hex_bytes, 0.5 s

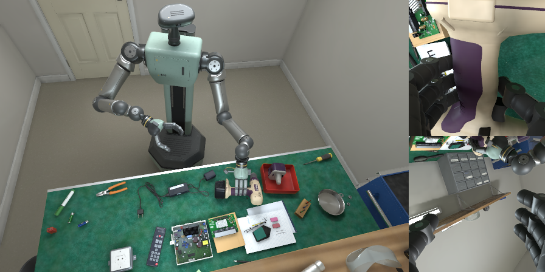R -69 963 619, 84 27 -47, 53 -21 83, 91, tips 0 -56 145, 23 54 147, 0 53 147, -23 53 147. L 305 1203 459, 7 77 -64, 16 62 77, 42, tips 0 30 144, 23 -31 146, 0 -29 147, -23 -24 147. Camera 2083, 7 83 56, 100 -9 0

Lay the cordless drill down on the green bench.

8017FA7F58028008014448008008008008008008008008008008008007BE82B9EC432996749C9E8008107FD8008107F48008008008008137F8
